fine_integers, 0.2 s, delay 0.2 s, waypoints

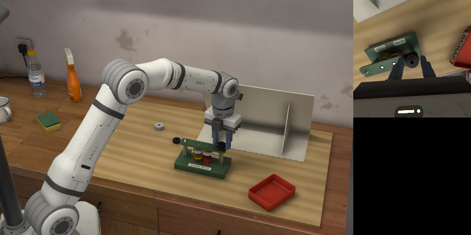R 599 271 127, 0 0 -100, 71 -71 0, 37. Base. Camera 230 -961 1077, 15 82 -55, 98 -19 -2
59913,27069,12677,-29002,-11976,11,3727,0,0,0

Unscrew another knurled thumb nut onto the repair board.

59874,27040,12685,-29177,-11538,7,2427,1,2,-10
